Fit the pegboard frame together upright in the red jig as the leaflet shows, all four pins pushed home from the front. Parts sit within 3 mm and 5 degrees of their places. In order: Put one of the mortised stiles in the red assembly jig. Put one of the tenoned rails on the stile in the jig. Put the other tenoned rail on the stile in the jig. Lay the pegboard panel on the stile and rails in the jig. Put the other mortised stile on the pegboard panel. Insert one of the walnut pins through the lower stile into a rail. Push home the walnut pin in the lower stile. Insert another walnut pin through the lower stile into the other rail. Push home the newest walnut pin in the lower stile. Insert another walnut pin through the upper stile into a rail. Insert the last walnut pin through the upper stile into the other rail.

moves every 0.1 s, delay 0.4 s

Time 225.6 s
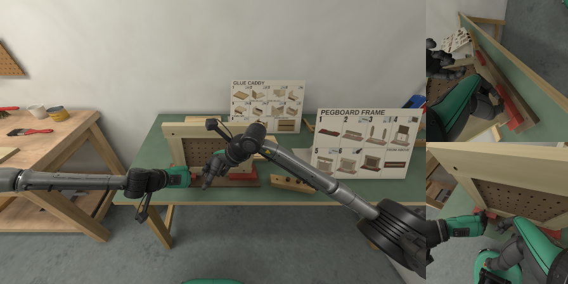C541 R493603322446574459497547588067t515506624i524588626m507588626r490540566l479539560e589581275 L468625340487567573402482498004t516467625i516442625m507455563r490457556l478458550e386542275 E500539

Lm500500503r500501503l500501503
L501500500
L502500500
L502500503
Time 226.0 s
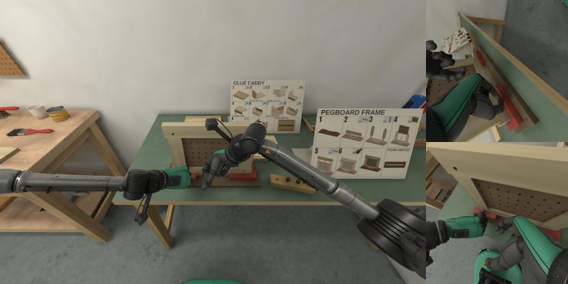C541 R493603322446574459497547588067t515506624i524588626m507588626r490540566l479539560e589581275 L468625339487567573402483498003t516467625i516441626m507456565r490458558l479459553e386542275 E500539

L501500505
hold
hold
Lt500496499i501504499m500501501
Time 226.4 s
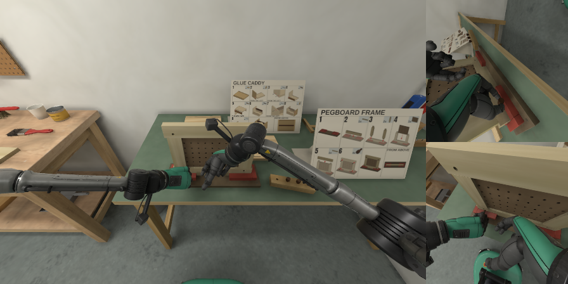C541 R493603322446574459497547588067t515506624i524588626m507588626r490540566l479539560e589581275 L468625340487567573402483498003t516467625i516441626m507456567r490459560l478460554e386542276 E500539

Lr500500501
hold
L500500501i500503499
L500500502
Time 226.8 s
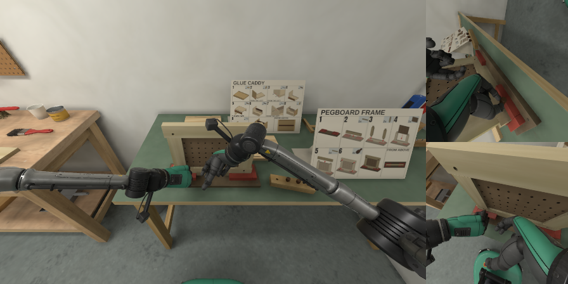C541 R493603322446574459497547588067t515506624i524588626m507588626r490540566l479539560e589581275 L468625341487567573402483498000t516465624i516444625m507456567r490459560l478460554e387542276 E500539

hold
hold
Lt501496499
Lt501495498i500503499m500499499r500500499
